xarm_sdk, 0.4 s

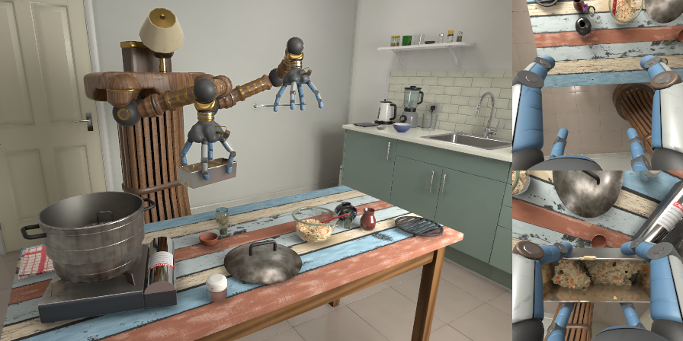R 680 -247 299, 0 0 -100, -72 -69 0, 123, tips 0 -74 179, 71 -2 179, -1 69 179, -69 0 179. L 639 348 483, 15 -6 -99, 39 -91 12, 195, tips 0 110 179, 110 0 179, 0 -110 179, -110 0 179. Camera 1621 -1005 641, -65 71 -28, 73 68 1
right.set_servo_cartesian([679.8, -247.3, 299.1, -179.9, 0.0, -46.0])
right.set_gripper_position(537)
right.move_thumb(0.0, -74.0, 178.5)
right.move_index(71.0, -1.8, 178.7)
right.move_middle(-1.2, 69.1, 178.8)
right.move_ring(-69.2, 0.2, 178.7)
left.set_servo_cartesian([639.2, 347.9, 483.0, 173.3, -6.4, 24.1])
left.set_gripper_position(850)
left.move_thumb(0.0, 109.8, 178.8)
left.move_index(109.9, 0.0, 178.8)
left.move_middle(0.0, -109.8, 178.8)
left.move_ring(-109.9, 0.0, 178.8)

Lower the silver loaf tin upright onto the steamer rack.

right.set_servo_cartesian([680.7, -339.3, 340.6, -179.9, 0.1, -54.5])
right.set_gripper_position(471)
right.move_thumb(0.0, -58.2, 176.9)
right.move_index(43.9, 6.2, 173.7)
right.move_middle(7.8, 43.1, 173.8)
right.move_ring(-43.2, -9.8, 173.7)
left.set_servo_cartesian([639.1, 347.8, 483.0, 173.3, -6.3, 24.1])
